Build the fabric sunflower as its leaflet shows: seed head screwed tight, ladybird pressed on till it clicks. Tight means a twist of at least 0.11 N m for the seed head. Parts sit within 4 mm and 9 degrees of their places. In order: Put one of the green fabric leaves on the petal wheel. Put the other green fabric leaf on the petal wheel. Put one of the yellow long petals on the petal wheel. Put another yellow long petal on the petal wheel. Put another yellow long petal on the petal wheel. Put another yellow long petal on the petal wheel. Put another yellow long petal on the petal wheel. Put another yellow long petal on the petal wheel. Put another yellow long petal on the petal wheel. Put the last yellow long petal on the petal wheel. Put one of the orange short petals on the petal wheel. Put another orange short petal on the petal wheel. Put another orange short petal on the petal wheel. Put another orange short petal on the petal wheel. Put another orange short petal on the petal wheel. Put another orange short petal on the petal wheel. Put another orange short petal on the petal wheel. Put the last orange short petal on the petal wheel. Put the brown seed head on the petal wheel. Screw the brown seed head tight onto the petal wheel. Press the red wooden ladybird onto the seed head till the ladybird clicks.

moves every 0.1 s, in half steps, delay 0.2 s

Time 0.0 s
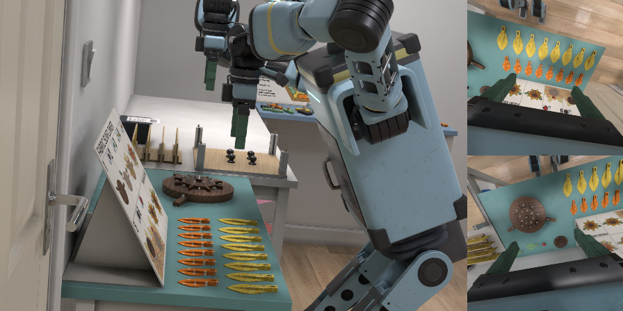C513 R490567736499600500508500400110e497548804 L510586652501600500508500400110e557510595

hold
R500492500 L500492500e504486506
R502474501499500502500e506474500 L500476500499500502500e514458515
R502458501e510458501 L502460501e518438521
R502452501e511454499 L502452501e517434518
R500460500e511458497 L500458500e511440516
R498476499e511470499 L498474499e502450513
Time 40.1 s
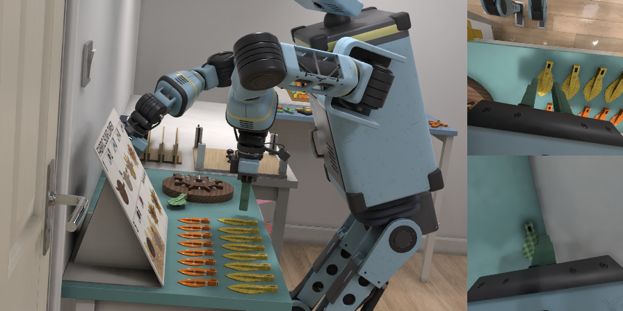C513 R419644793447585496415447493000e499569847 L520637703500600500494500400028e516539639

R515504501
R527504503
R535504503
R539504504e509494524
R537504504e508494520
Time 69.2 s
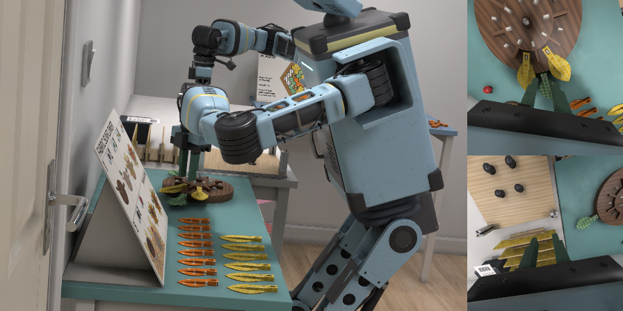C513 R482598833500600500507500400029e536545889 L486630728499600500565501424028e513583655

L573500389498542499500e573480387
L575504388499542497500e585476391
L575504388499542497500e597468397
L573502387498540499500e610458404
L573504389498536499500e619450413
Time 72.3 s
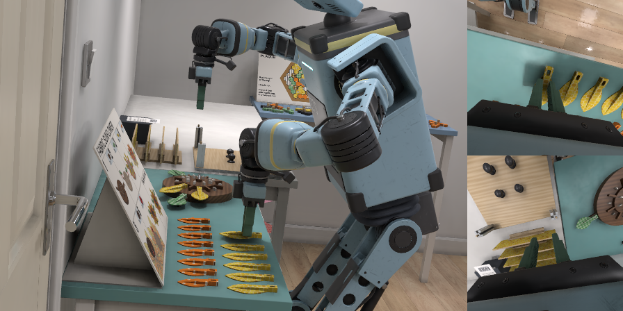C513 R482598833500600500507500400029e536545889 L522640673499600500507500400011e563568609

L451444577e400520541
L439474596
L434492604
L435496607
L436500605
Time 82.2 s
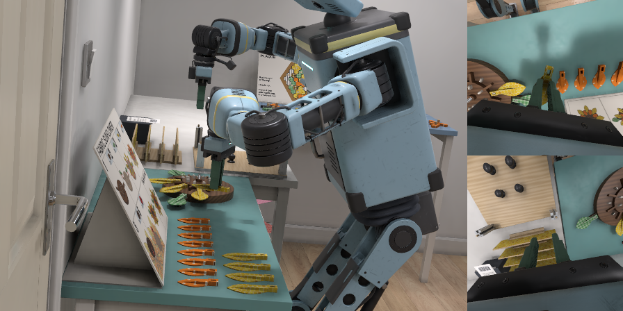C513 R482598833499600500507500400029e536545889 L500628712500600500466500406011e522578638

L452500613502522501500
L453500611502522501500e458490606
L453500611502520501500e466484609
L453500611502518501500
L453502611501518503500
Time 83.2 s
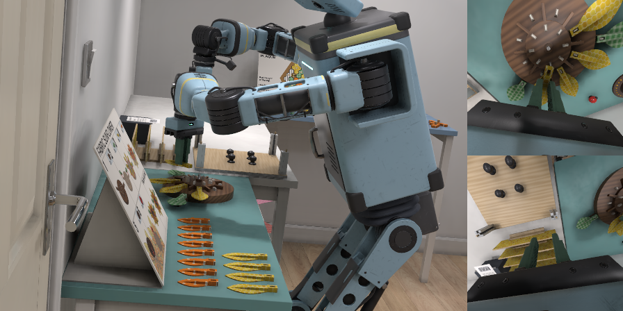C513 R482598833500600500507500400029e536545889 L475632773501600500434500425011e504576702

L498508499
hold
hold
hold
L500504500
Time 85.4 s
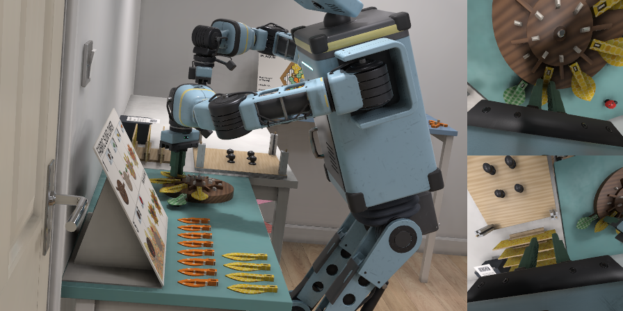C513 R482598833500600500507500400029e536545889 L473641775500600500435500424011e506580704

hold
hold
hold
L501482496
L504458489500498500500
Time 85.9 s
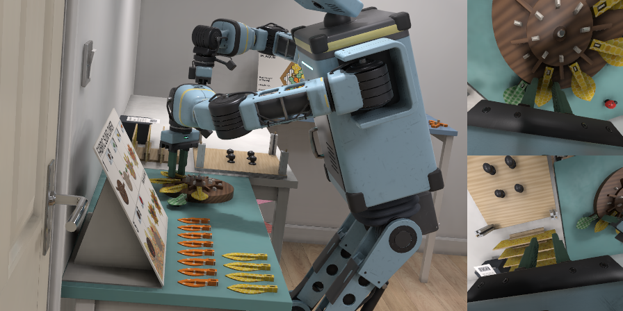C513 R482598833500600500507500400029e536545889 L473641774500600500435500424028e506580704

L515450454500494500500
L532458416500488500500
L541474389500484500500e499506377
L546490380498482499500e512510375
L549500379498478499500e525514375
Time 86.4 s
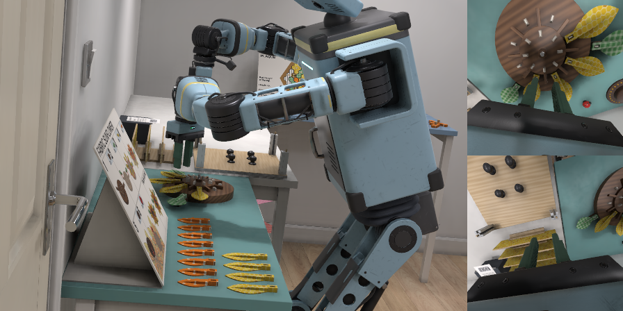C513 R482598833500600500507500400029e536545889 L478631762499600501440500420028e504578692

L549502379501476498500e535512377
L549502377499476497500
L549502377499476497500
L549502377499474497500
L549502377499474497500
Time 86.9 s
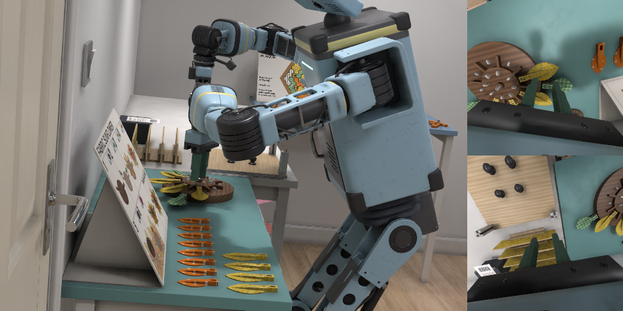C513 R482598833500600500507500400029e536545889 L491630729499600500458500409028e512581658

L547502379500474500500e585480391
L549502379500474500500e594472396
L549502379498474499500e604466404
L549502379499476497500e611458413
L547500379501476498500
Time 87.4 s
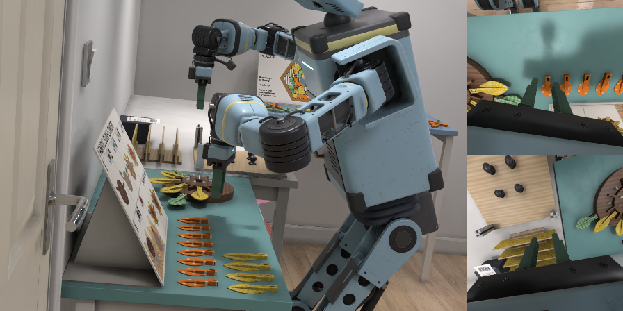C513 R482598833500600500507500400029e536545889 L505630695499600500481500402028e533577627

L547500379500478500500
L548500381500480500500
L548502381498480499500
L543512390498484499500
L537528403500488500500
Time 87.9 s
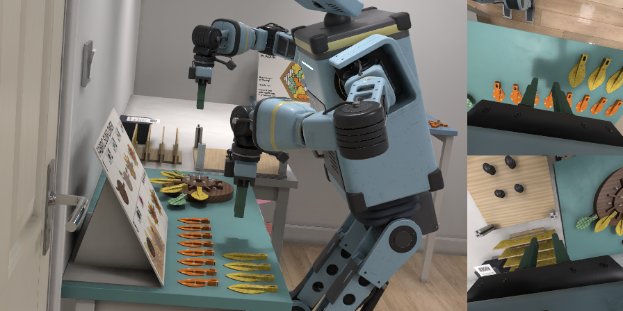C513 R482598833499600500507500400029e536545889 L519630659500600500505500400028e573559606

L525540432500492500500
L510544470
L503532492
hold
hold
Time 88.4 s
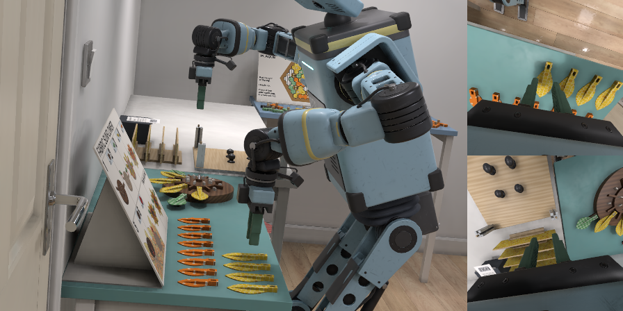C513 R482598833500600500507500400029e536545889 L525639644500600500511500401028e584552605

hold
hold
L498516499
L500532500500502500500
L500532500
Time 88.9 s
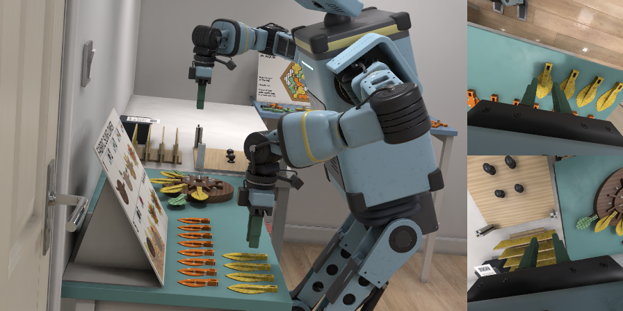C513 R482598833499600500507500400029e536545889 L525641644500600500511500401028e583553605

L500524500
hold
L500504500
hold
hold
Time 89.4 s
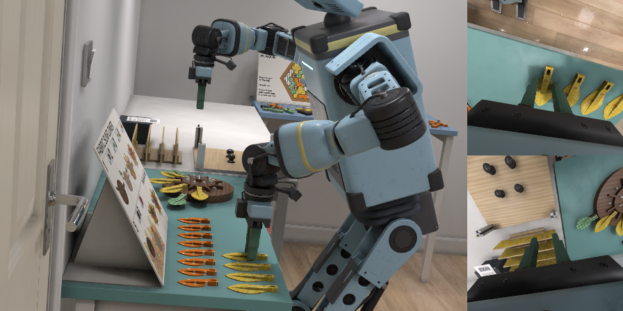C513 R482598833500600500507500400029e536545889 L525646644500600500510500400028e582555605

L500500500500500500478
hold
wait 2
L500494500
L500472500
L500448506500504500500
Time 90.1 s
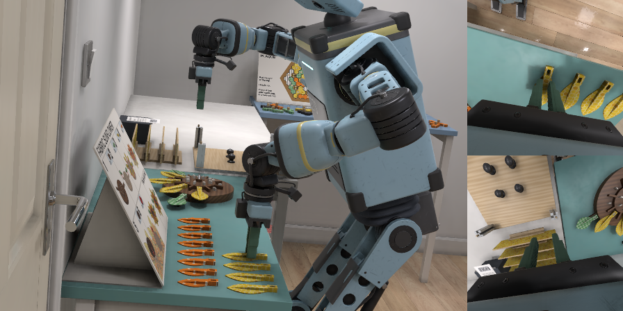C513 R482598833500600500507500400029e536545889 L525646644500600500510500400011e582555605

L494428530500514500500
L487420559500524500500
L477444589500530500500
L470474610499534497500e404558510
L467494618499538497500e382570524
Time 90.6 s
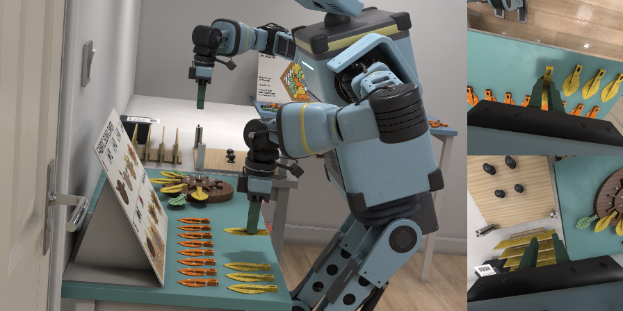C513 R483598833499600500507500400029e536545889 L523630653499600500497500400011e578555606

L467498620500540500500e377568539
L470502621500540500500
L468500620500542500500
L469500618502544501500
L469500618502546501500
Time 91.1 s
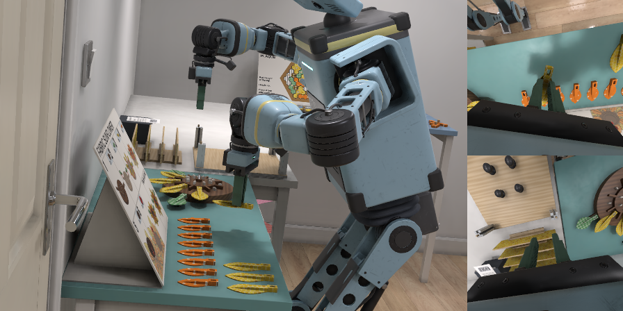C513 R482598833500600500507500400029e536545889 L514628685500600500461500408011e544574618

L469500618500546500500e399526599
L468500620500546500500e406514606
L468500620500546500500
L469500618502546501500
L467498618502544501500
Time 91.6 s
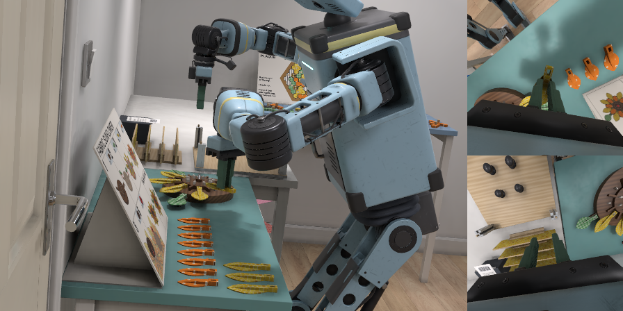C513 R482598833500600500507500400029e536545889 L505628718500600500425500433011e518581646

L469498618502542501500
L468498620501540503500
L468500620501538503500
L468500620502536501500
L469502618502532501500
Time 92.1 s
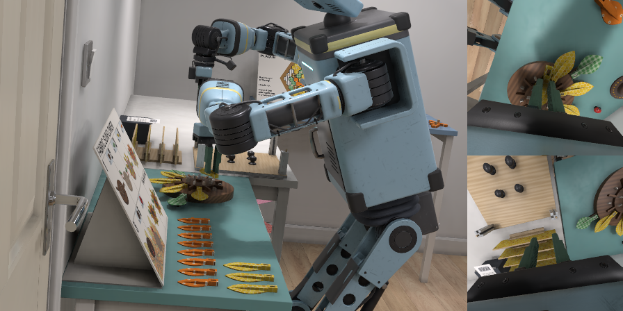C513 R482598833500600500507500400029e536545889 L497628748500600500406500465011e507580671

L472514609502524501500e499482609
L475526593502518501500e506488595
L482534559502510501500
L491536527
L494522506
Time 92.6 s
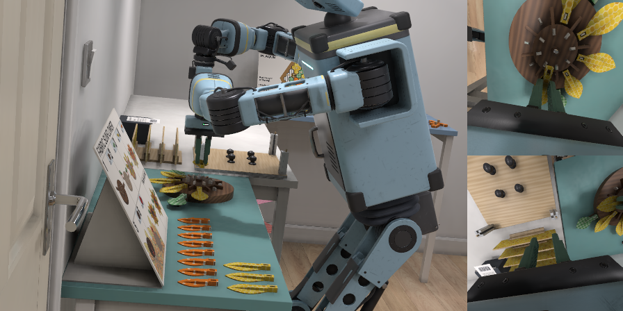C513 R482598833500600500507500400029e536545889 L489632780501600500400501493011e505577705

hold
hold
hold
hold
hold
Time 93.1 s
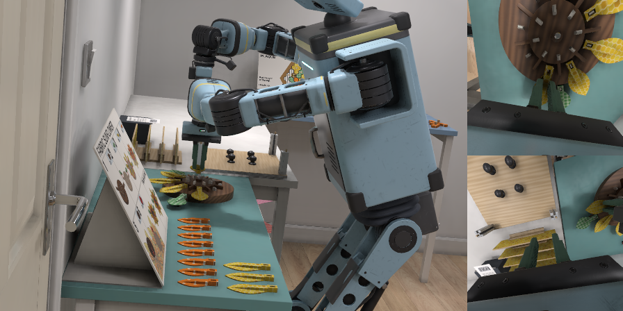C513 R482598833500600500507500400029e536545889 L488636782500600501400500493011e506578706

L500504500
L501508503
L501510503
L499510502
L499512502
L500512500
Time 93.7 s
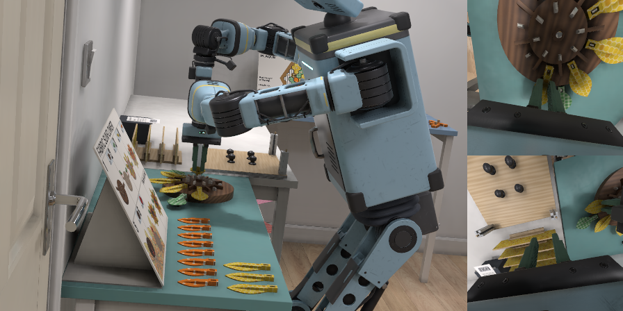C513 R482598833500600500507500400029e536545889 L488638782500600501400500493011e506579707

L500512500
L500512500
L500510500
L500508500
hold
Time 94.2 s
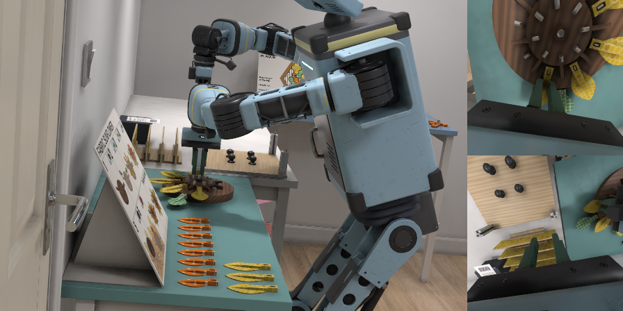C513 R482598833500600500507500400029e536545889 L488640782500600500400500493011e507580707

hold
L500500500
hold
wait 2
L500500500500500500517
hold
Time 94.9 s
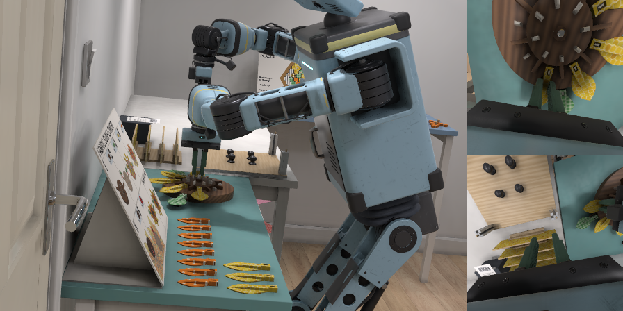C513 R482598833500600500507500400029e536545889 L488640782500600501400500493011e507580707

hold
hold
L500498500
L499480496
L503460486500496500500
L512454451500488500500
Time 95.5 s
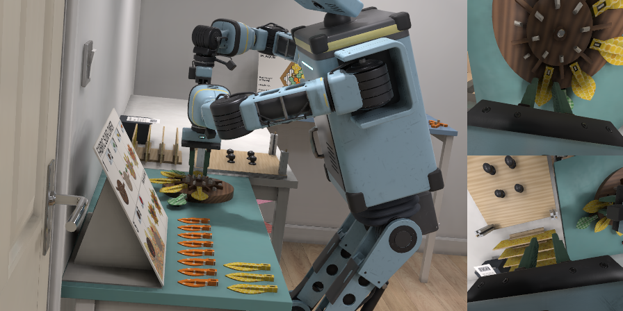C513 R482598833500600500507500400029e536545889 L488639782500600501400500493028e507580706

L520458414500480500500
L527474389500474500500
L529490381498470499500e505508384
L531500382498468499500e514508382
L531502382499464497500
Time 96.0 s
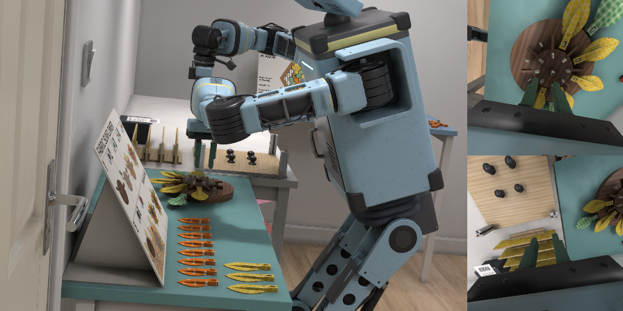C513 R482598833500600500507500400029e536545889 L493630762499600501403500476028e504579689

L530502379499462497500
L529500381500462500500
L531502382500460500500
L529502381499458497500
L529502381499458497500e571486393
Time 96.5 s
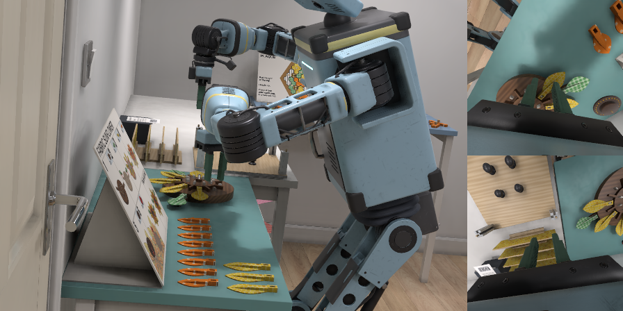C513 R482598833499600500507500400029e536545889 L501630730499600501417500445028e512582656

L529502381498458499500e582478394
L529502381500458500500e590472399
L531502382501458498500
L530500384501460498500
L528498383498460499500
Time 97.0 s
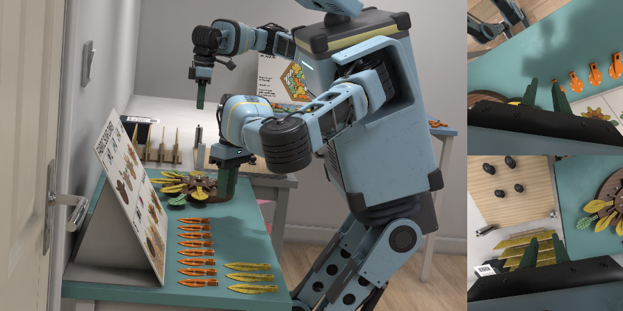C513 R482598833500600500507500400029e536545889 L510630694500600501449500414028e540576622

L528500383498462499500
L528500383500464500500
L528500383500464500500
L528500383500466500500
L528502383500468500500
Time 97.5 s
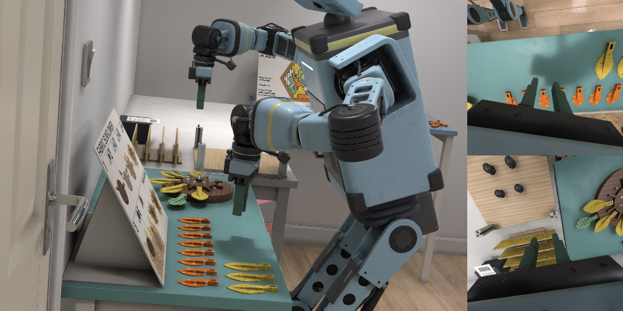C513 R482598833500600500507500400029e536545889 L517630665500600500479500402028e565564608

L528504385500472500500
L525516394500478500500
L521532410500482500500
L515542444
L506540477
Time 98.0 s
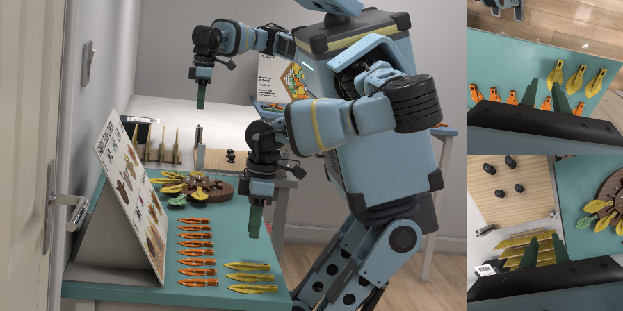C513 R482598833499600500507500400029e536545889 L525634632500600501507501400028e590546606

L499526496498500499500
hold
hold
hold
hold
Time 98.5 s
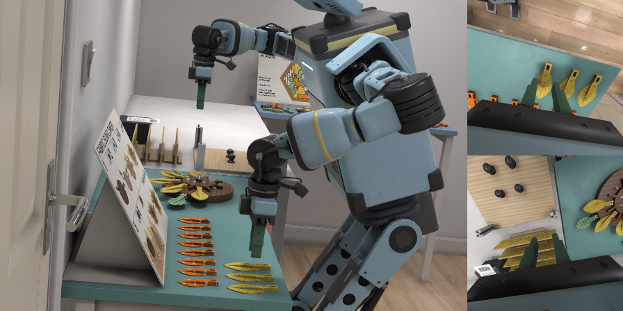C513 R482598833500600500507500400029e536545889 L526640629500600500508500400028e589547606

L499518502
L497534501500502500500
L497534501
L498524499
L500514500
hold
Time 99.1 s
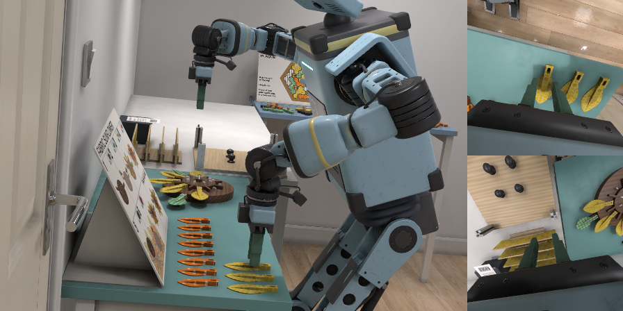C513 R482598833500600500507500400029e536545889 L526646629500600500507500400028e587550605

hold
hold
L500500500500500500478
hold
hold
hold
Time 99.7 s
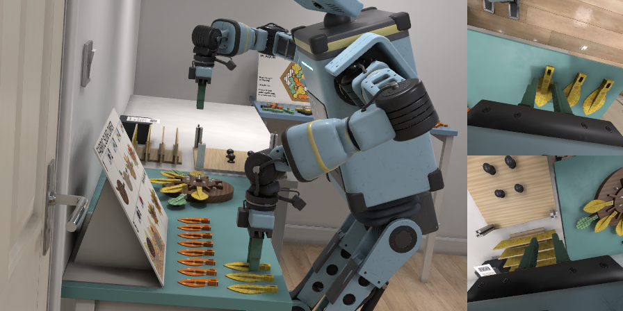C513 R482598833500600500507500400029e536545889 L526647629500600500507500400017e586550605

hold
hold
L500486500
L500462500500502500500
L499436515500512500500
L496418537500526500500
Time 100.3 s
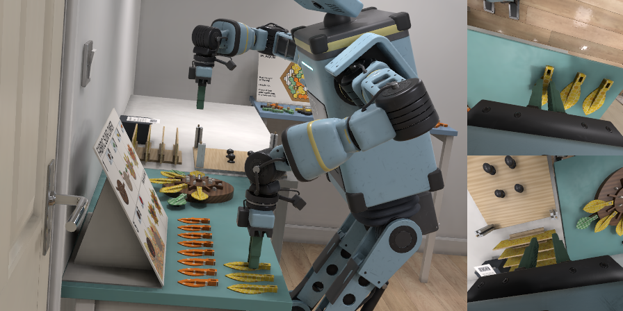C513 R482598833500600500507500400029e536545889 L526645629500600500507500400011e588548605

L491426566500536500500
L487456597500542500500
L483482614500548500500
L482496616501552498500
L482500616501554498500e403566512
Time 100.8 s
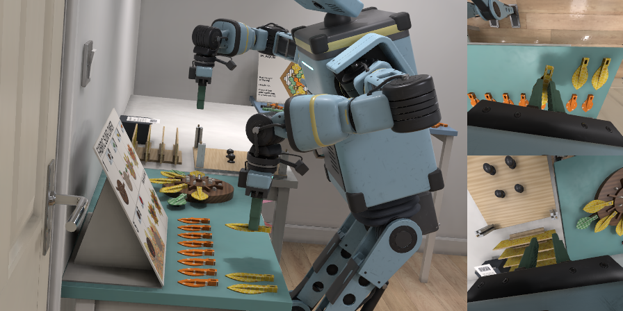C513 R482598833500600500507500400029e536545889 L523628647499600500477500403011e583552605

L482502616500556500500e393564523
L482500616499558502500e386564538
L484502617500558500500e384564550
L482500616500560500500e382558564
L482500616500560500500e384552577
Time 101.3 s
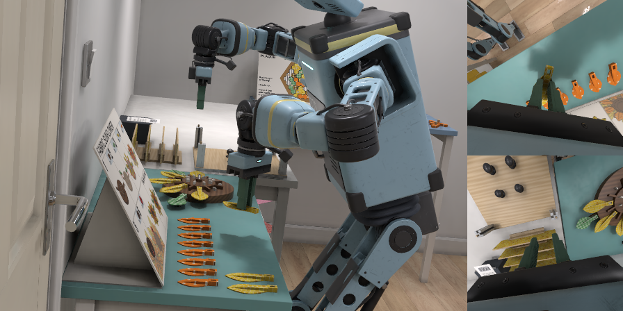C513 R482598833500600500507500400029e536545889 L518628679500600500430500428011e553570613

L482500616500560500500e391542588
L482500616500562500500
L485500615500562500500
L485500615502560501500
L484500617502558501500
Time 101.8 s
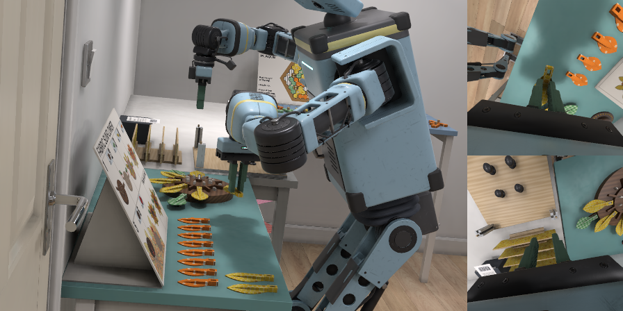C513 R482598833499600500507500400029e536545889 L514628708500600500404500473011e529579632

L484500619500556500500
L482498618500554500500
L482498616502552501500
L482500616502548501500
L484500619502544501500
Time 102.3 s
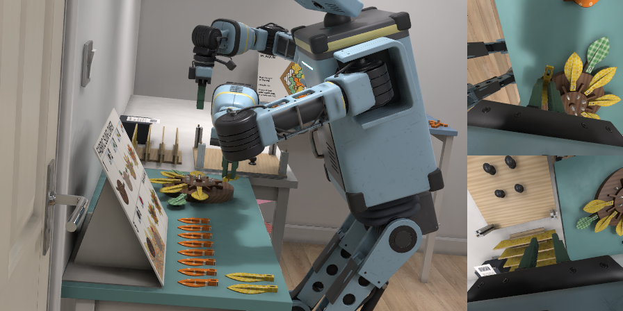C513 R482598833500600500507500400029e536545889 L509628740500600500404501528011e510582663

L484508613502538501500e485484609
L485520602502530501500
L487530576502518501500
L492536542
L495530515
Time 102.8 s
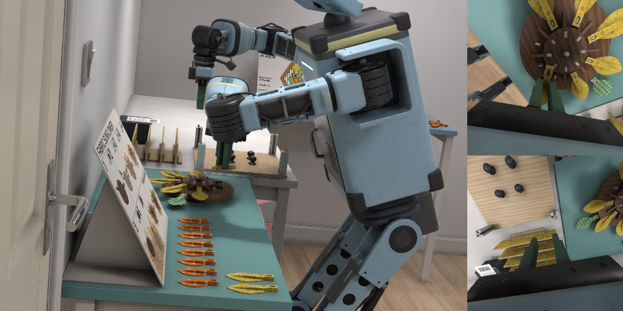C513 R482598833500600500507500400029e536545889 L505631773501600500424501565011e505579697

L499514504
hold
hold
hold
hold
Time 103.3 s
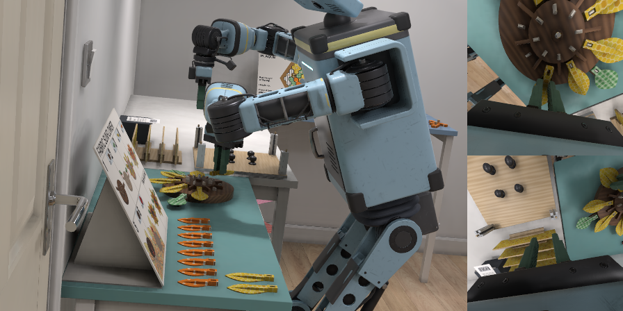C513 R482598833500600500507500400029e536545889 L504636777500600500424500565011e506581699

L501504498
L500508500
L501510503
L503510503
L504512501
L502512501
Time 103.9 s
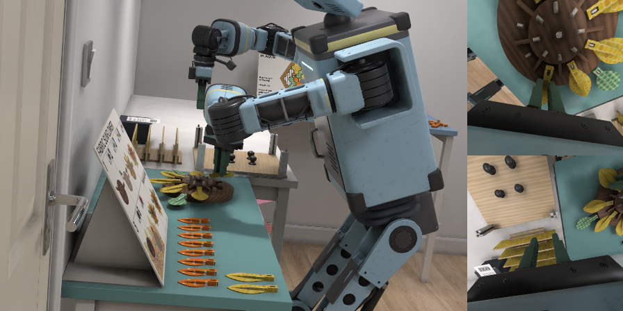C513 R482598833500600500507500400029e536545889 L504637777500600500424500565011e506582699

L500510500
L500510500
L500514500
L500512500
L500508500
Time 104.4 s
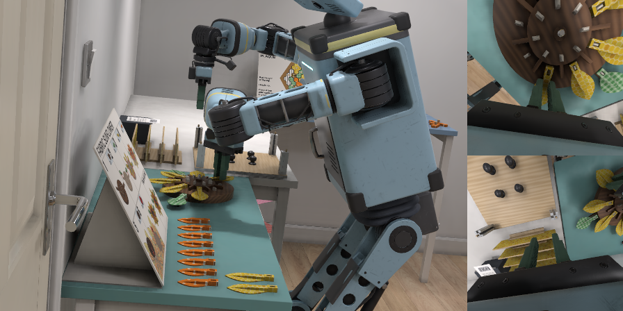C513 R482598833500600500507500400029e536545889 L504641777500600500424500565011e507583699

hold
hold
L500500500
hold
hold
hold
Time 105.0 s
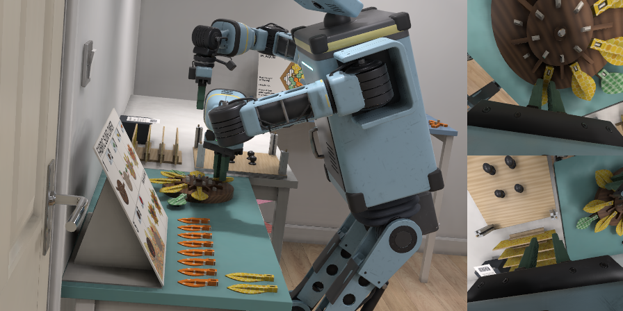C513 R482598833500600500507500400029e536545889 L504641777500600500424500565011e507584699

L500500500500500500517
hold
hold
hold
L500496500
L500476494500498500500
